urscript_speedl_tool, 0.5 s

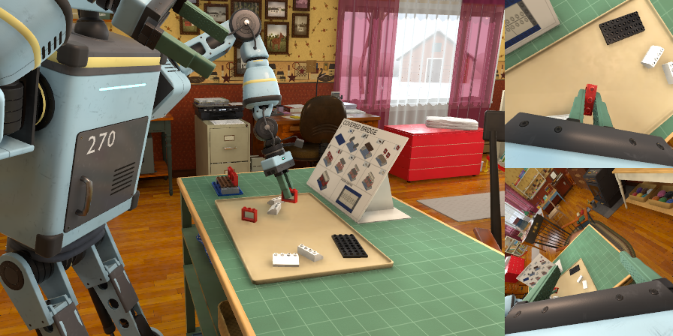R -55 -10 589, 83 54 15, -9 39 -92, 110. L 114 402 1193, 36 91 -23, -53 0 -85, 15. Base. Camera 501, 0 26 97, 100 0 0

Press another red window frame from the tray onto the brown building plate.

speedl(in_tool([0.000, 0.000, 0.000, 0.00, 0.00, 0.00]), a=5) # right
rq_move(0) # right
speedl(in_tool([-0.034, -0.121, -0.183, 0.50, -0.01, -1.07]), a=5) # left
rq_move(255) # left
set_base([0.000, 0.000, 0.000])
